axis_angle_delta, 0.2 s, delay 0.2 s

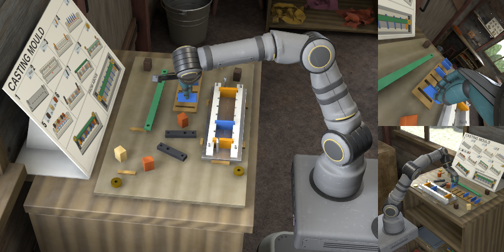R 486 -101 76, 0 0 -100, -1 -100 0, 0, tips 12 34 104, 20 47 105, 6 47 105. Base. Camera 360 1114 1112, 7 -72 -69, -100 -9 -1

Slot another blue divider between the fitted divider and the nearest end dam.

position: -6.1 6.6 2.1; rotation: -0.05 1.00 -0.04 5.2; gripper: 0.0; thumb: 0.2 1.6 -0.7; index: -0.2 -0.9 -0.3; middle: -0.1 -0.8 -0.4
base: 0.0 0.0 0.0
